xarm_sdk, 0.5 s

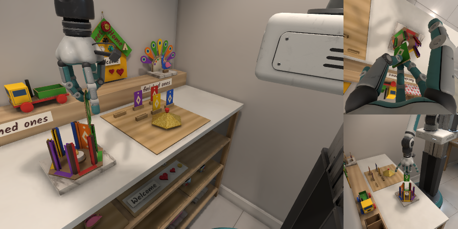R 565 189 235, 3 3 -100, 67 74 4, 1, tips 0 -7 146, 89 -29 145, 6 8 147, -6 7 148, -90 -29 145. Base. Camera 138 480 435, 43 -78 -46, -86 -51 6
arm.set_servo_cartesian([565.0, 188.7, 234.6, 177.7, 0.0, 138.1])
arm.set_gripper_position(7)
arm.move_thumb(0.0, -6.8, 145.8)
arm.move_index(89.0, -28.8, 145.4)
arm.move_middle(6.4, 7.6, 146.9)
arm.move_ring(-5.8, 7.1, 147.6)
arm.move_little(-89.9, -29.4, 144.6)
base.move(0.0, 0.0, 0.0)

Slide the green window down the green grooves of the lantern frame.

arm.set_servo_cartesian([564.7, 189.8, 224.5, 177.5, -0.1, 138.0])
arm.set_gripper_position(0)
arm.move_thumb(0.0, 2.4, 140.3)
arm.move_index(89.1, -29.0, 145.3)
arm.move_middle(-1.5, -0.5, 140.7)
arm.move_ring(1.3, -2.5, 140.9)
arm.move_little(-89.4, -28.5, 145.5)
